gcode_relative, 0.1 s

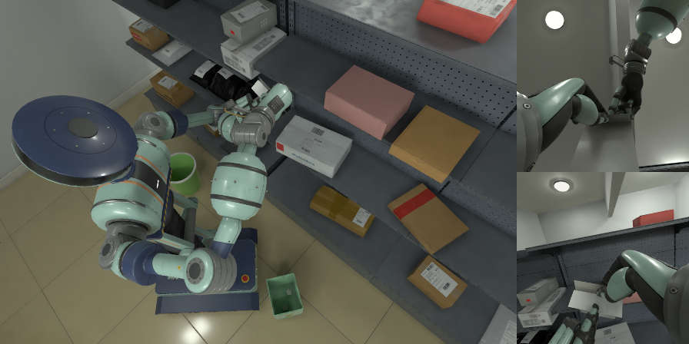R 518 155 1474, -12 80 -59, 84 39 37, 0, tips 15 41 124, 17 50 124, 6 44 64, -10 42 57. L 489 157 1438, 79 5 61, 58 29 -77, 0, tips 15 -44 125, 17 -52 126, 6 -45 63, -10 -44 55. Camera 527 -483 2091, -8 52 -85, 99 -3 -10

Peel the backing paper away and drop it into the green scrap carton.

T1 G91 G1 X3.8 Y2.3 Z4.0 A1.1 B-1.4 C-0.5 S0.4
T1 M100 (thumb) 0.0 2.1 -1.0
T1 M100 (index) 0.0 -1.9 -1.0
T1 M100 (ring) 0.0 1.1 -1.0
T2 G91 G1 X-3.1 Y-1.8 Z-3.3
